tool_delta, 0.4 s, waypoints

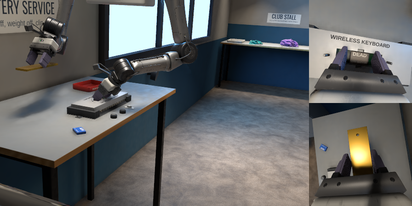R -461 231 1327, -24 76 -60, -92 0 38, 54. L -221 392 1451, -59 77 25, 39 0 92, 64. Base. Camera 442, 1 27 96, 100 -5 0

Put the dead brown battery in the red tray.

R501500499500500500490 L498500501500500500460 B500500500
